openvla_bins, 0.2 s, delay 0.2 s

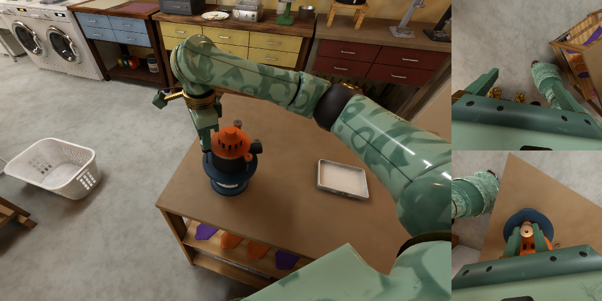R -55 -25 519, 1 67 74, -34 -69 63, 24. L -508 76 221, 0 67 74, 92 -29 26, 110. Base. Head -23 48. Camera 573, 0 -67 -74

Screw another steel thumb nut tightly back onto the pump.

128 127 128 128 179 185 28 128 128 128 128 128 128 255 128 128 128 128 128
